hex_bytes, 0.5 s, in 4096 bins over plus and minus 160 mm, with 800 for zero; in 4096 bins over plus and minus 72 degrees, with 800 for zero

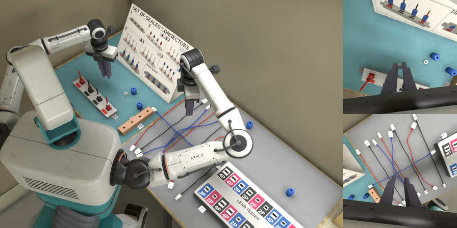R 65 1084 807, 0 100 0, 9 0 -100, 24. L -288 1198 1086, 1 100 1, 94 0 -35, 14. Base. Camera 1278, 0 81 59, 100 0 0

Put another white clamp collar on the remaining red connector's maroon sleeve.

800800800800800800D006743535CA800800800EC1800800800
